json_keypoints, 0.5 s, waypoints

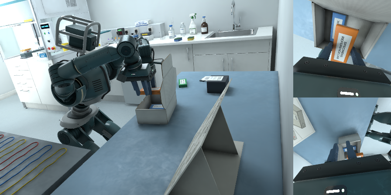R 528 -318 228, -1 30 -95, -100 -6 -1, 25. L 463 -68 139, -1 9 -100, 5 -99 -9, 57. Base. Camera 898 -1090 546, -39 84 -37, 92 36 -15
{"right": {"points": [528.7, -355.0, 342.3, 550.4, -317.2, 228.2, 505.0, -319.7, 227.8]}, "left": {"points": [463.9, -78.9, 258.8, 464.9, -106.1, 135.7, 460.8, -29.3, 142.9]}, "base": [0.0, 0.0, 0.000]}

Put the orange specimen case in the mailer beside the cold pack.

{"right": {"points": [528.6, -355.2, 342.2, 550.3, -317.2, 228.2, 505.0, -319.8, 227.7]}, "left": {"points": [475.3, -116.9, 253.1, 477.0, -142.8, 130.5, 473.0, -70.8, 136.5]}, "base": [0.0, 0.1, 0.000]}
